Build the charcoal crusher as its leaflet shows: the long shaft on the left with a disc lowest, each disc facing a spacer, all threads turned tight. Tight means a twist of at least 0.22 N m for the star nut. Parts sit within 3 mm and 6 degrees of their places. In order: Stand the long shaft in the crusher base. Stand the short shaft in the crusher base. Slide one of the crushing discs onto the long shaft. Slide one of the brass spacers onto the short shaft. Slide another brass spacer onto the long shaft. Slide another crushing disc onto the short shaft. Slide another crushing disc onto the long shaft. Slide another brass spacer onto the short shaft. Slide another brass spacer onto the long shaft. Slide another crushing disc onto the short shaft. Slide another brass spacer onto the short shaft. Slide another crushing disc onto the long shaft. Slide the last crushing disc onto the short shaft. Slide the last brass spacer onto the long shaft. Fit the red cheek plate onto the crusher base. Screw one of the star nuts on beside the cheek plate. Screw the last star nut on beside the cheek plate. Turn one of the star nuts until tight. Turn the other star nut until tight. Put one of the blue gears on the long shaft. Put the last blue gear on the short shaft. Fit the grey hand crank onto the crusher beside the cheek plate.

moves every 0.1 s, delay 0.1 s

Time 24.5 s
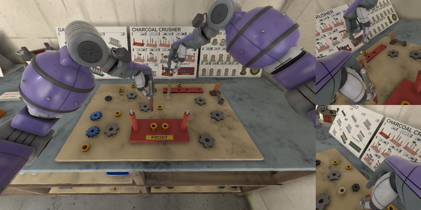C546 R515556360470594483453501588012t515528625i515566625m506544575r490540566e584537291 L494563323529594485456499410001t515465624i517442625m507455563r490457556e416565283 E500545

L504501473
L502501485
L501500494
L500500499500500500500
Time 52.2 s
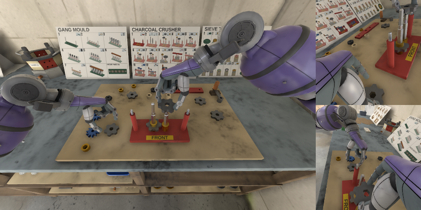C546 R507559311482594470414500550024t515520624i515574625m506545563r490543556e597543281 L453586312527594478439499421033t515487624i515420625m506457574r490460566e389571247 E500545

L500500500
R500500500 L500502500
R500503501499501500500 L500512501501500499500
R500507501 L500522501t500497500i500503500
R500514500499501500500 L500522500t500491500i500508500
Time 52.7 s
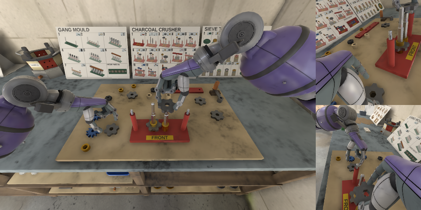C546 R507560311482594470414500551024t515520624i515574625m506545563r490543556e597543281 L453588312527594479439500421033t515487624i515420625m506457574r490460566e389571246 E500545

R500520500 L501516500t500499500i500503500
R500519500 L501509500t501495500i501505500m500500499r500500499
R500515500 Lt501491499i501509499m500500497r500500497
R500516499 Lt501487498i501511498
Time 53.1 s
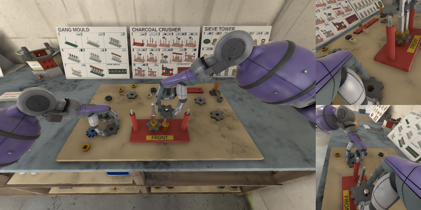C546 R507567311482593469414500552024t515520624i515574625m506545563r490543556e598547280 L453595312527594479439500421027t515483624i515425625m506457574r490460566e390574243 E500545

R500519500 L500502499500499500500m500500497r500500497
R500524501 Lt500487498i501510498m500500497r500500497
R500526500 L500500500t500487498m500500497
R500522500 L501493500i501511498m500500497r500500497
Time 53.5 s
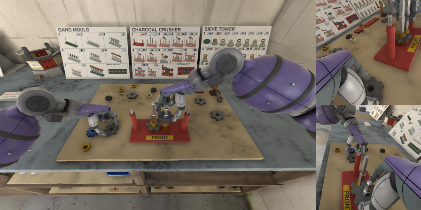C546 R507576311482593469414500551024t515520624i515574625m506545563r490543556e599551278 L453595312527594479439500420024t515481624i515427625m507457570r490460562e390574243 E500545

R501515500e502503497 L501485500m500500497r500500497
R501507500 L500481500
L499483500m500500497r500499497
R500500500 L499489500
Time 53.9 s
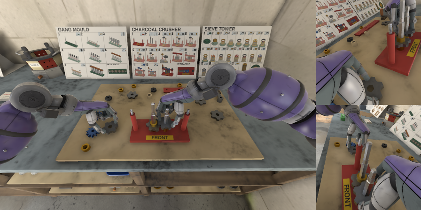C546 R508583311482593469414500551024t515520624i515574625m506545563r490543556e599553276 L453590312527594479440500420023t515481624i515427625m507457566r490460559e389572245 E500545

L500496500
Lm500499499r500499499
hold
Rt501509499i501491499 L500499500
Rt500503500i500497500 L500492500500502500500
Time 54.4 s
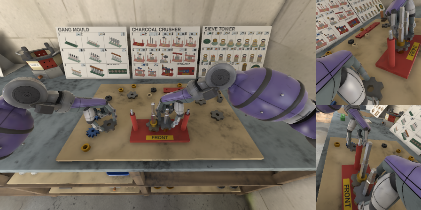C546 R508583311482593469414500552024t515520624i515574625m506545563r490543556e599553276 L453587312527594479440500420024t515481624i515427625m507456563r490458556e389571245 E500545

Rt500499500i500501500 L501484500500503500500
Rt500499500i500501500 L502476501500504500500
R500498500t500498500i500502500 L504470500500505500500
R500486500t500498500i500502500 L507467500500506500500
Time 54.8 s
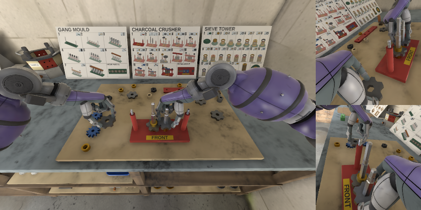C546 R508583311482593469414500551027t515518624i515575626m506545563r490543556e599553276 L454579312526594478436500423024t515481624i515427625m507456563r490458556e389569249 E500545

R500473500t500496500i500504500 L510467500500506500500
R500460500500502500500t500497500m500499504r500499503 L515467500500506500500
R500452501500506500500t500504500i500496500m500499511r500497510 L519470500499506500500
R502450506500516500500t500505500i500495500 L523474500499506500500
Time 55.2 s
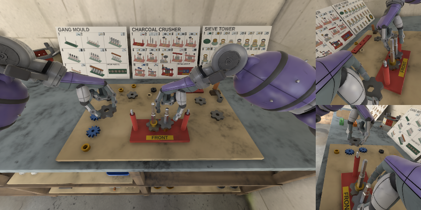C546 R507569311481593470416500554031t515515624i515579626m506544565r490542557e599549278 L459565312524594476429500430024t515481624i515427625m507456563r490458556e392565259 E500545

R506454514500526500500t501509499i501492499m500500504r500499505 L527477500500506500500
R511473527500531500500t500503500i500497500m500500502r500500502e506478499 L530482499500505500500
R514492538501532500500t500503499i500495499m500500501 L532486500500505499500
R516508543501532499500t500499500i499500500 L534488500500506499500
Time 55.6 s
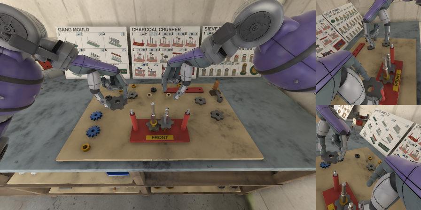C546 R511554321471594479443500582020t515522624i515572625m507543573r490540565e600539280 L471556311521594473423499436024t515481624i515427625m507456563r490458556e399561272 E500545

R516519543500532499500 L534489500500506500500
R515523542500531500500 L533490500500506500500
R515524543501532500500 L534491499500506499500
R515524543501533499500 L532495499500505499500
